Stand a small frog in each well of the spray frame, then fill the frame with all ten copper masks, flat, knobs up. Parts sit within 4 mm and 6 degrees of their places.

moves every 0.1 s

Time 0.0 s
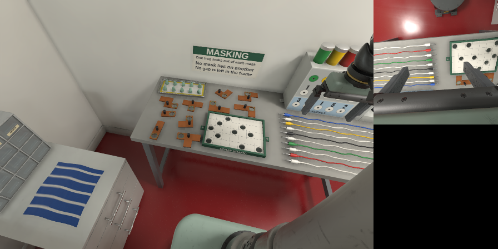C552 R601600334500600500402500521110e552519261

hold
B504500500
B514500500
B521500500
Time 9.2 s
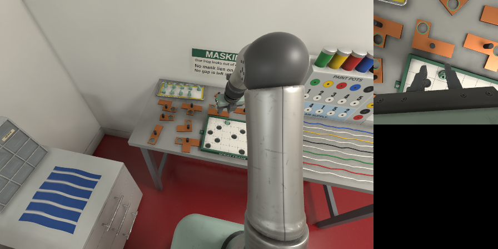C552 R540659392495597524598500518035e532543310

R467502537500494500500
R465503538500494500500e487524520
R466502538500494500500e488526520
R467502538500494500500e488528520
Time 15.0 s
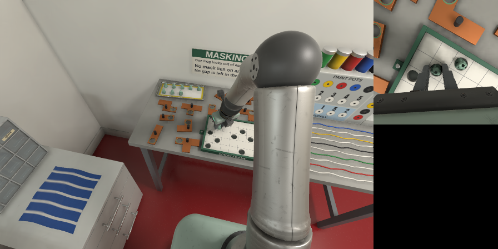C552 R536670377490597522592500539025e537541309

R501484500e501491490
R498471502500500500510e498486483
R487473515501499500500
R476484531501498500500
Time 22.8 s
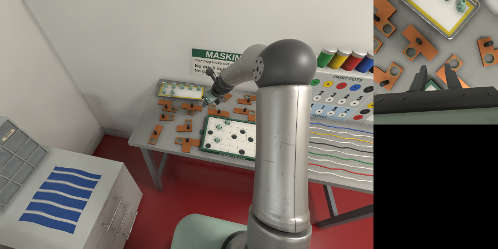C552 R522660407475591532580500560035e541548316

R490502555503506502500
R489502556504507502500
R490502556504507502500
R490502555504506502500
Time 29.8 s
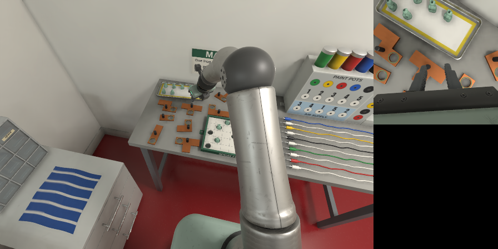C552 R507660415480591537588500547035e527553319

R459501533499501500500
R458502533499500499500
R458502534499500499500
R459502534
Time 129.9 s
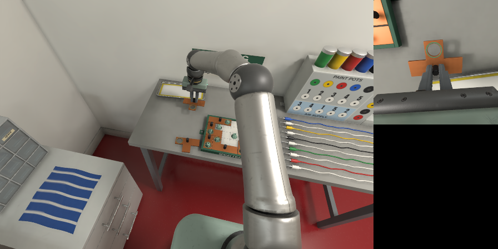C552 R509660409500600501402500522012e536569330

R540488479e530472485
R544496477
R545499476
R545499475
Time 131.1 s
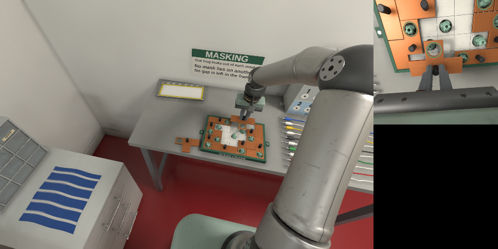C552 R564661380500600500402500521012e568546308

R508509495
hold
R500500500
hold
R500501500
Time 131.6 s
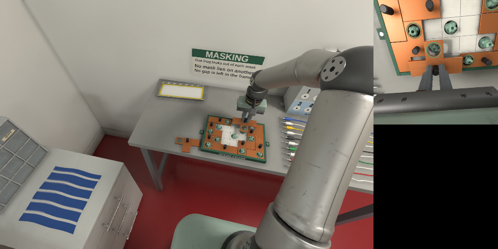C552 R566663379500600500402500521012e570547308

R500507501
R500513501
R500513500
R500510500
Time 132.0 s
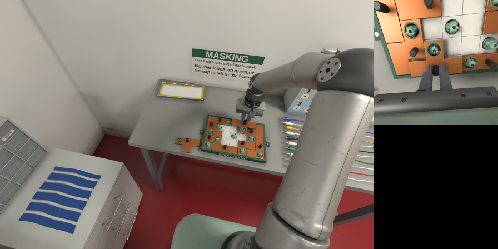C552 R566667379500600500402500521012e570549311

R501506501
R502503502500500500513
R501501501
hold
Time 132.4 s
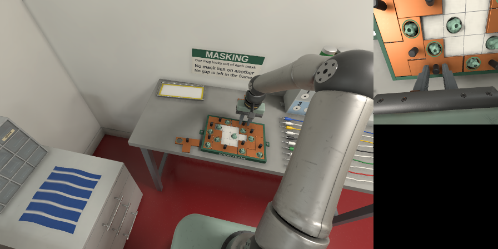C552 R566669380500600500402500522025e570550312

hold
R500497500
R500481500
R501467502500500500505
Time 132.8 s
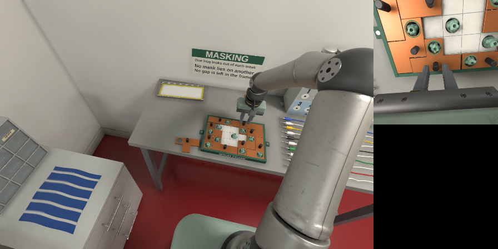C552 R566663380500600500402500521025e570549310

R506471517
R513484534
R516497543
R517503545
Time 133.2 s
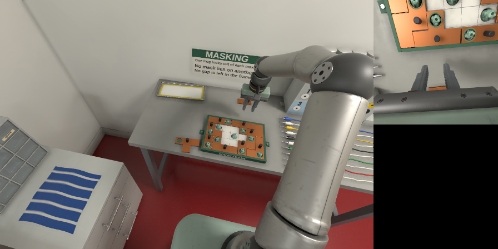C552 R571657395500600500402500521030e571553314

R517505547
R518506546
R517508545
R516510543
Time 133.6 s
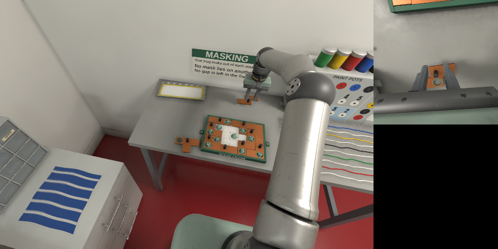C552 R579660414500600500402500522030e571573327

R511514532
R507516519
R504510509
hold
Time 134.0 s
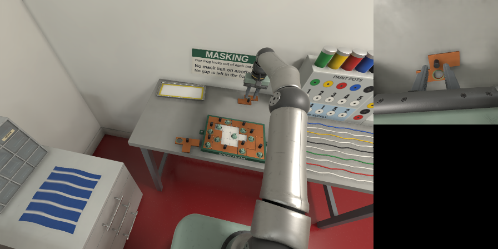C552 R582666422500600500402500522030e569590334

hold
hold
R499508500
R499516499
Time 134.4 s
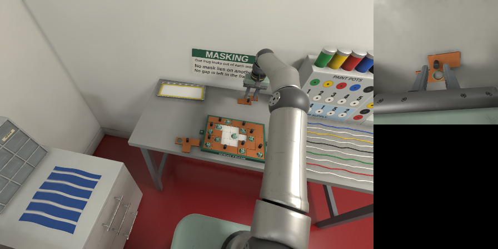C552 R581668422500600500402500522030e569590334

R499517499
R499513499
R499507500
hold
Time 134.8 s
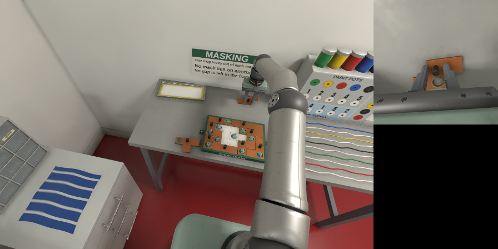C552 R581673421500600500402500522030e569592334

hold
R500500500500500500470
hold
hold
hold
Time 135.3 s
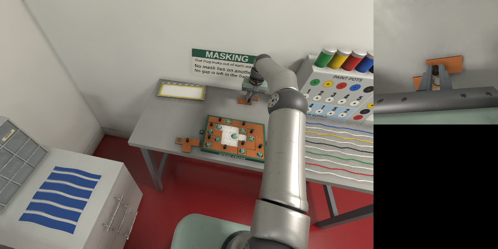C552 R581673421500600500402500522012e569592334

R500497500
R500481500
R499465498
R493466485e506460485
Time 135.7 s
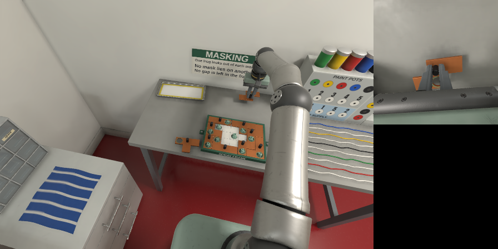C552 R581663420500600500402500522012e569587333

R486477470
R482486459500501500500
R479494453
R478500450499501501500
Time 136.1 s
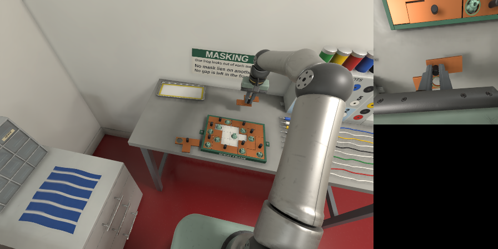C552 R572658402500600501403500523012e571563321

R477500449499501501500
R477500450499501500500
R477500450499501500500
R477501450499501500500e492472474
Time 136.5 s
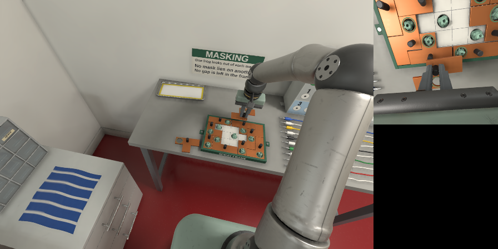C552 R562658380500600501403500524012e567546309

R477500450499501500500
R478501451499501500500
R478503453
R483508462500501501500
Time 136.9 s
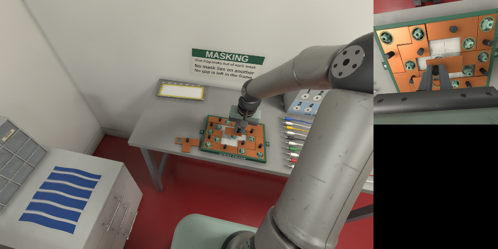C552 R553659359500600500403500525012e562536298

R488513475
R494510487
R498504496
hold
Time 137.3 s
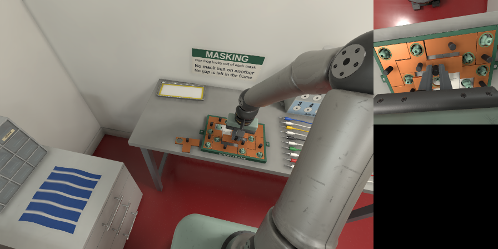C552 R551663354500600500403500526012e560534296

hold
R500507501
R500514501
R500514500
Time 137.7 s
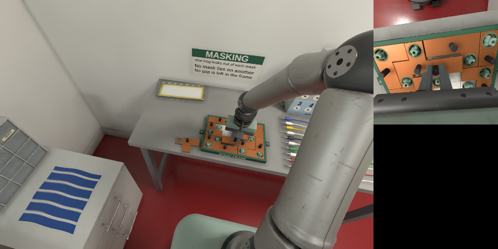C552 R551666354500600500403500526012e561536299

R500510499500501500500
R500506499
R501503499500500500513
hold
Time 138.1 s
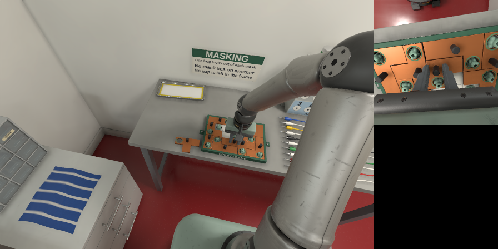C552 R551669354500600500404500527025e561537301

hold
hold
R500497500
R500481500
R497466500500500500505
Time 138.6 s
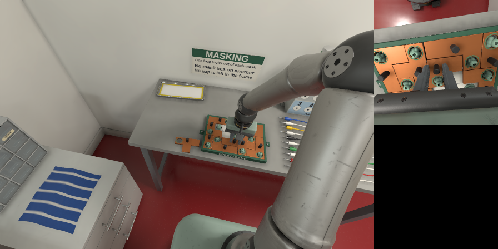C552 R551665354500600500404500527025e560535298

R483471501
R467484503
R457495504500501500500
R454501504e482503510
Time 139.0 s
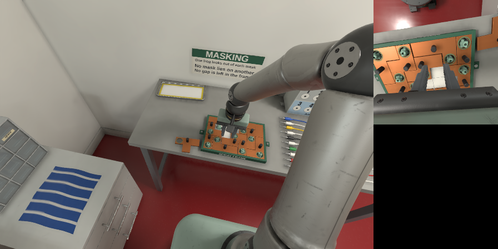C552 R538657355500600500404500527030e554532295

R453504504500501500500e483505513
R454505503
R454505503500501500500
R454505504
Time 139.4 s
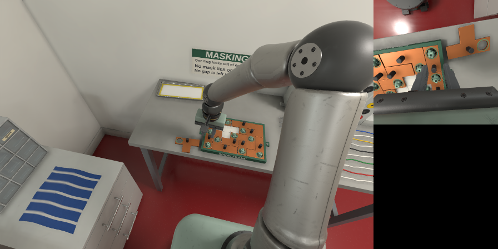C552 R518659356500600500404500529030e545534300

R456507504
R459509503500501500500
R470513503
R482515502
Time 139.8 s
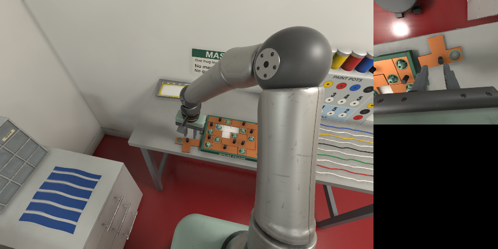C552 R501663358501600500405501530030e536539306

R493510501
hold
hold
hold
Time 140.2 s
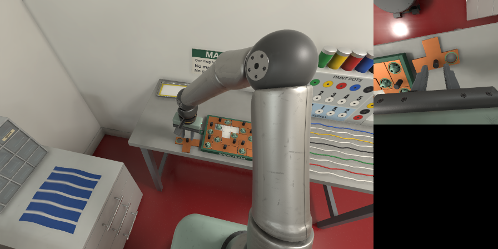C552 R499666358500600500405500530030e534540308

hold
R500508499
R500516499
R499517500
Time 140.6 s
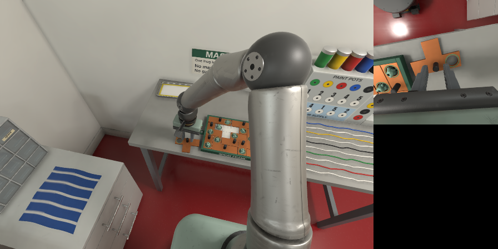C552 R499670357500600500405500530030e534542309

R500513500
R500507500
hold
hold
R500500500500500500470
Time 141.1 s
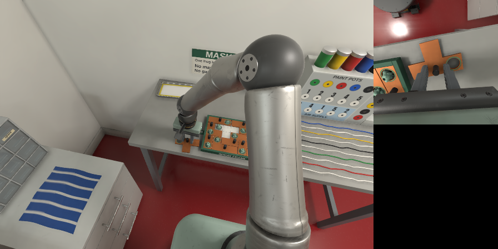C552 R499673358500600500405500530030e533544311

hold
hold
hold
R500496500
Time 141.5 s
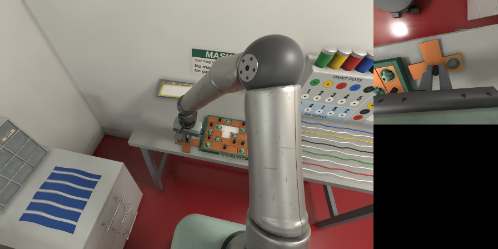C552 R499673358500600500405500530012e533544311

R500481500
R503466501
R517466506500501500500
R534475512500502500500e525490489
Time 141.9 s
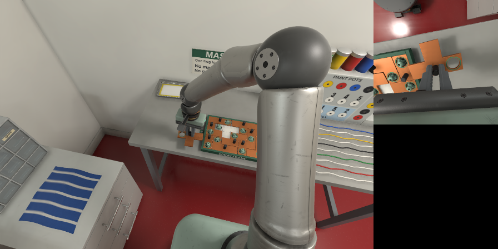C552 R504660359500600500405500531012e536538305

R545487516500502500500e528497495
R549496517500502500500
R551500518500503500500
R552500518500503500500
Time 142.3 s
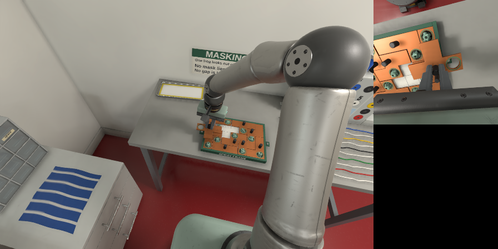C552 R526658367500600500406500534012e548538304

R551502518500503500500
R547504517
R537509513500501500500
R524513508
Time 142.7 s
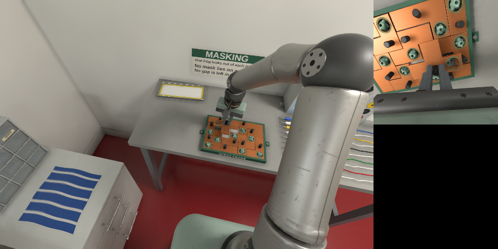C552 R544661373500600500407500537012e557541307

R511509504
R503503501
hold
hold
hold
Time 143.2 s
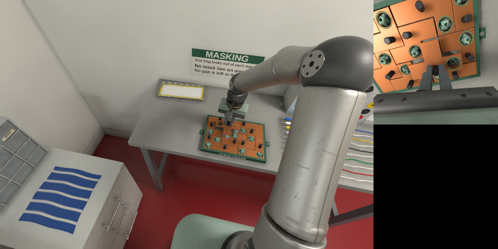C552 R546663374500600500407500537012e558543308

R500507500500501500500
R500513500
R500514500
R500510500
